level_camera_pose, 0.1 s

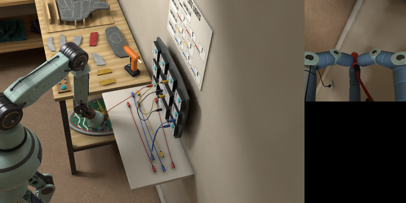R -164 1766 1387, 46 88 10, 85 -47 23, 8, tips 0 -12 131, 11 6 131, -11 5 131. Base. Camera 2425, 4 74 67, 100 -5 0
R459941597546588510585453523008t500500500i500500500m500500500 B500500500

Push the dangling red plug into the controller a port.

R459941597546588510585453523000t500515488i480489482m521489481
